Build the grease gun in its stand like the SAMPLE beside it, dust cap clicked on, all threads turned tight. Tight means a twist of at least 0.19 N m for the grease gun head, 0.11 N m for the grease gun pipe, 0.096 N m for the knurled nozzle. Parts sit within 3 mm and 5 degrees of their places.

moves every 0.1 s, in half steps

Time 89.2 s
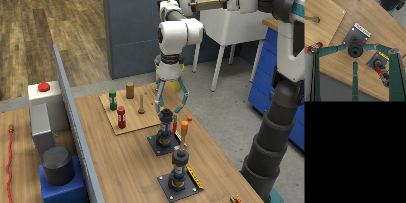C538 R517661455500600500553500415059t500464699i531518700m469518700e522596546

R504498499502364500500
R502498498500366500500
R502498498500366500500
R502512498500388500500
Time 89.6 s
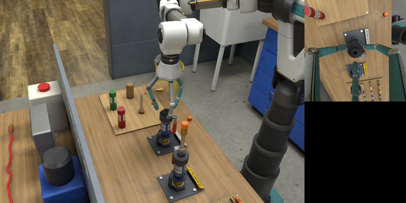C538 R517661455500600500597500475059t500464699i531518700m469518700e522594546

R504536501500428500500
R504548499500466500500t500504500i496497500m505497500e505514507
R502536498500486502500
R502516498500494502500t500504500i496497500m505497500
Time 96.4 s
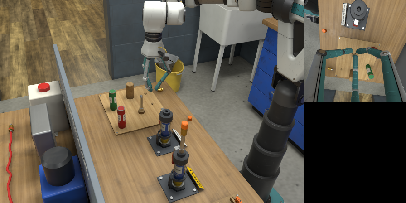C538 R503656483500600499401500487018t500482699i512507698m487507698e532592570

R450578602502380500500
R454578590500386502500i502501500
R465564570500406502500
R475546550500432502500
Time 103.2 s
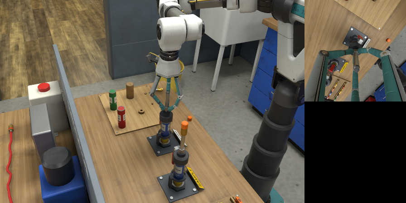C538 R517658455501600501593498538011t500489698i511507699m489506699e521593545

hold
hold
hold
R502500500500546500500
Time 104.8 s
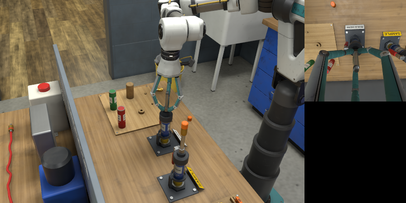C538 R517658456500600498473498404011t500489698i511507699m490507699e524599547

R505502497500646500500e504514501
R504500499500646500500
R504500499500646500500
R504502499500646500500e500498502
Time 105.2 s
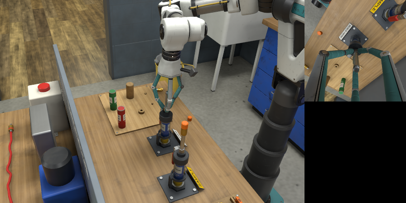C538 R518658456499600499411498454011t500489698i511507699m490507699e524602546

R505502497500646500500
R503500497500646500500e498496500
R503502497500646500500
R502502498500646500500
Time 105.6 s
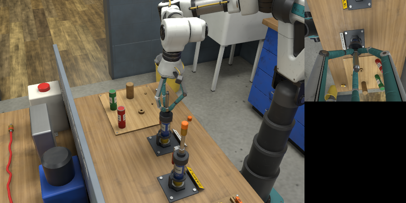C538 R518658455499600500406498534011t500489698i511507699m490506699e524602545

R502502498500640500500
R502502498500608500500
R502502498500570500500t500512495i482491492m517489492
R502502498502536500500t500504499i494497498m506496498
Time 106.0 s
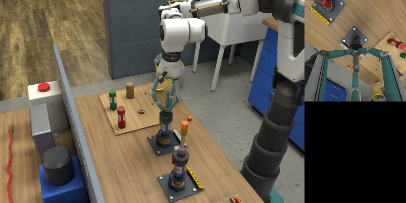C538 R518659455499600501446499584011t500489698i511507699m489506699e524605544

R502502498500518500500t500499500i501500500m500501500
Rt500499500i501501500m499501500
R502500500500502500500t500499500i501501500m498501500
Rt500498500i501501500m498501500
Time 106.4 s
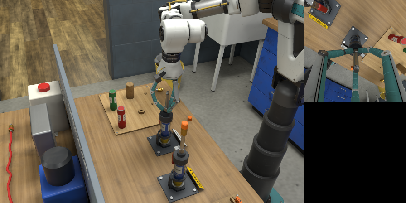C538 R518659455499600501453499588016t500487699i513508699m488508699e524605544

Rt500495500i504502500m496502500
Rt500494500
R502498498m497501500
R502498498500474500500e500490510
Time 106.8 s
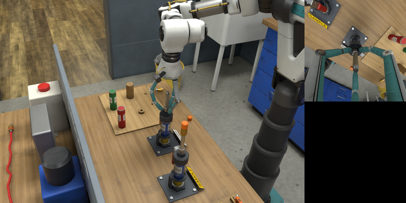C538 R518659455499600501453498588026t500481699i517510699m484510699e524605544

R500496500498428498500t500500501
R500496500497384497500
R502496500498358498500
R502498498498348498500
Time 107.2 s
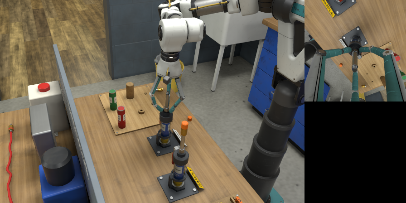C538 R517659455500600500416500554026t500481700i517510699m483510699e524603545

R502496498500344500500
R502498498500344500500t500499500i500500501e496480509
R502498498500344500500
R502498498500346500500
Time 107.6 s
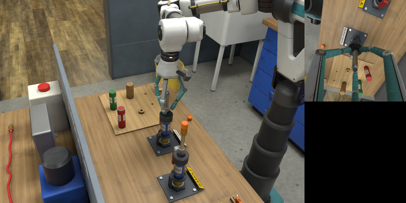C538 R517659455500600500405500469027t500480700i517510700m483510699e523600545

R502498498500346500500
R502498498500346500500e496480507
R504496499500344500500
R504496499500344500500
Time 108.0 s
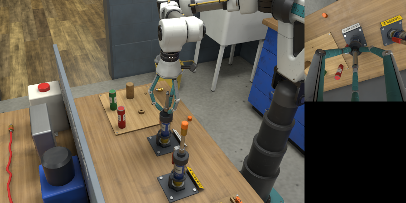C538 R517659455500600500462500407027t500480700i517510700m483510699e522597546

R504496499500344500500
R502498498500344500500
R502498498500344502500e499482506
R502498498500346502500
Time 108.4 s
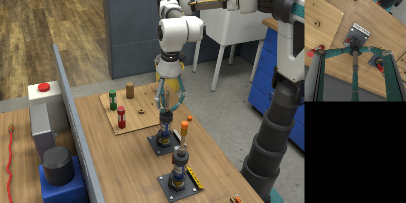C538 R517659455500600500547500412027t500480700i517510700m483510699e522594546

R502498498500346502500
R504500501500346500500
R504498499500344500500
R502496498500344500500
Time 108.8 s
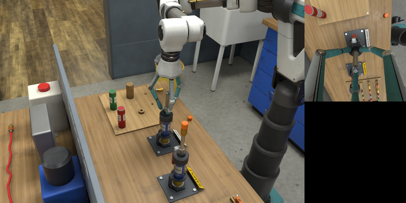C538 R517659455500600500598500479027t500480700i517510700m483510699e522592547

R502496498500344502500e499482506
R502498500500344502500
R502498500500344500500
R504498499500370500500t500506500i495497500m504498500
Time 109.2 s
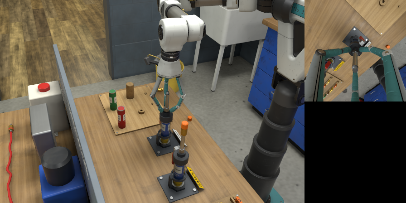C538 R517659455500600499578501562027t500480700i517510700m483510699e521590547

R504498499500414500500
Rt500506500i495497500
Rt500504500i497498500m504498500
Rt500505498i494496497m505497498
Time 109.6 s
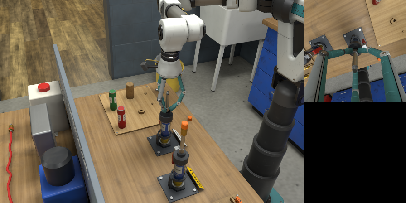C538 R517659455500600499550500587015t500486700i512507700m487508699e521589547

Rt500511496i486492494m513492495
R502498498t500513494i483490492m516491493
Rt500513495
R502496498500508500500t500514495i482489492m517490493
R502496498500546500500t500515495i480488491m519488492
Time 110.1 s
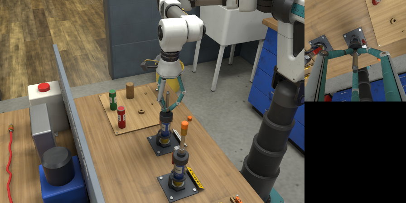C538 R517659455500600499552500586012t500488698i510506699m489507699e521589547

R502496498500594500500i479487490m520488491
R502496498502630500500t500516494m520487491e502506502
R504496499502646500500i478487490m521487491
R504496499502650500500t500517494i477487490m521487490
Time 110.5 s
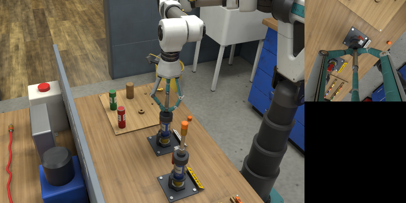C538 R517659455500600500594500533011t500488698i510506699m489507699e521590547

R502496498500652500500t500519493i474486488m524485489
R502496498500654502500t500520492i473485487m525485488
R502496498500654500500e503510505
R502496498500654500500i474485487
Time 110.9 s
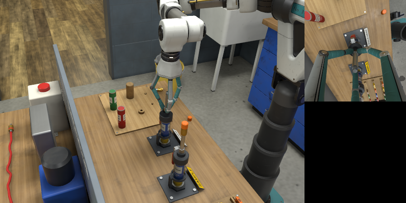C538 R517659456500600500586500450011t500489698i510506699m489507699e522593547

R502496498500652500500
R502496498500652500500
R504498499500652500500
R504498499500654500500
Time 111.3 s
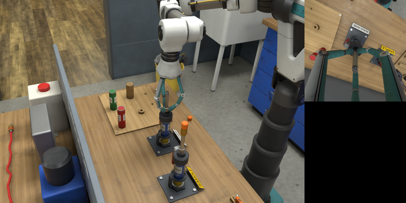C538 R517659455500600500518500402011t500489698i510506699m489507699e522595546

R502496498500654500500e504512501
R502496498500654500500
R502496498500652500500
R502498498500652500500m524484487
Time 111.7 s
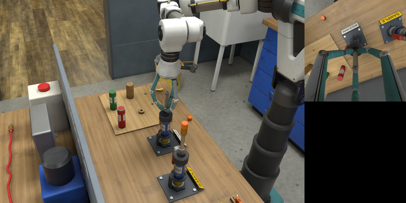C538 R517659455500600500437500422011t500489698i510506699m489507699e523597546

R502498498500652500500
R502496498500654500500e503512503
R502496500500654500500
R504496501500654500500
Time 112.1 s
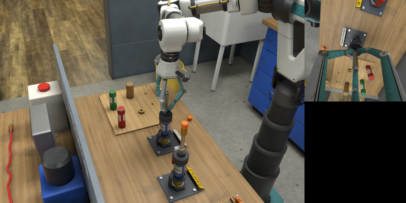C538 R517659455500600500400500497011t500489698i510506699m489507698e523600545

R504498501500652500500
R504498499500652500500
R504498499500646500500e506516501
R502496498500612500500
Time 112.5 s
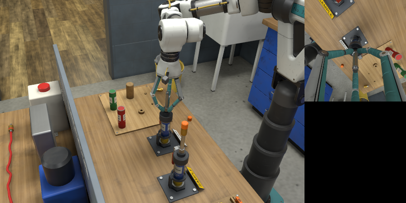C538 R517659456500600500431500573011t500489698i510506699m490507698e524604545

R502496498500574500500t500514495i479489491m518488492
R502496498500538500500t500505499i493496498m506496498
R502496498500518500500t500499500i501500500m499500500
Rt500499500i501501500m499501500
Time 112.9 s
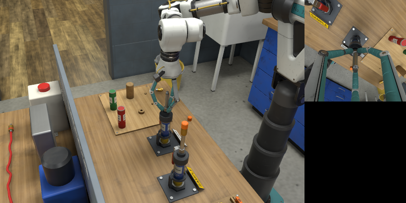C538 R517659455500600500451501587014t500486699i512506699m488508699e524604545

R504498499t500499500i501501500m499501500
Rt500498500i501501500m499501500
Rt500497499i503502499m497501499
Rm498501499
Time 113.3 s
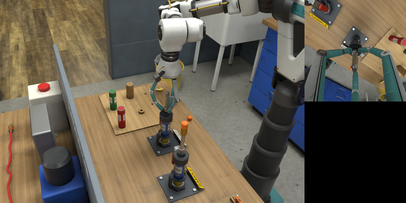C538 R517659455500600500451501587020t500484698i514508699m486509698e524604545

R502498498t500498500i503502500m498501500
R502498498500474500500t500498501
R502498498500428500500t500498501i502501501m498500501
R502498498500384500500m498500501
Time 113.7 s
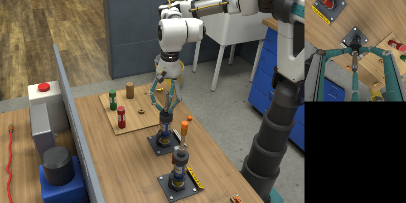C538 R517659455501600500434501575025t500481699i517509699m484509699e524604545

R502498498500358500500
R502498498500348500500t500499500e494476507
R502498498500344500500
R502498498500344500500
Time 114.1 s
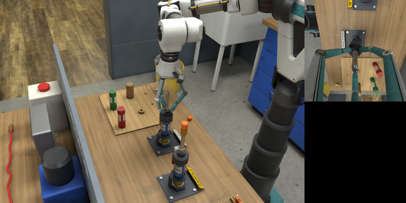C538 R517659455501600500400501500026t500480699i517510700m483509699e523601545

R502498498500344500500
R502496498500344500500
R504496501500344500500
R504496499500344500500e498480512
